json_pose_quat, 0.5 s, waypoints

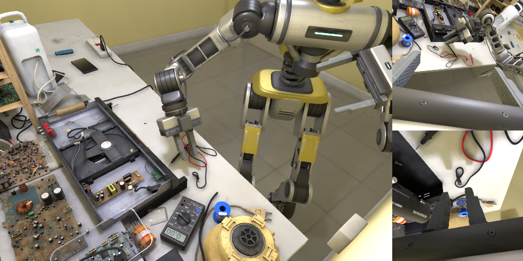R 374 -335 76, 39 37 -85, -67 74 2, 24. L 334 -29 315, 10 -90 -43, -90 -27 36, 110. Camera 863 -265 610, -74 -8 -67, -15 99 5
{"right": {"position": [0.374, -0.335, 0.076], "rotation": [0.255, -0.342, 0.898, 0.106], "gripper": 0.024}, "left": {"position": [0.334, -0.029, 0.315], "rotation": [0.429, 0.730, -0.427, 0.317], "gripper": 0.110}}

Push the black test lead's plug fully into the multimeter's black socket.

{"right": {"position": [0.378, -0.333, 0.060], "rotation": [0.236, -0.361, 0.896, 0.102]}}
